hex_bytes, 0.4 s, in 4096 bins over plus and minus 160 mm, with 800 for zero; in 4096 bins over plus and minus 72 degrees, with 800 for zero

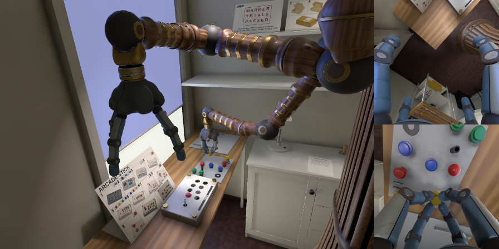R 102 776 1326, -1 100 0, -58 -1 81, 20, tips 0 -21 178, 19 0 177, 0 19 177, -20 0 177. L -132 272 507, 0 100 0, 47 0 88, 195, tips 0 110 179, 110 0 179, 0 -110 179, -110 0 179. Base. Camera 1722, -3 39 92, 100 7 0

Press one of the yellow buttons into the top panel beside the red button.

BCA5B673C800800800F948008008008008008008008008008008008007FE7F4803800800800000800800800800800800800800800800800800800800800
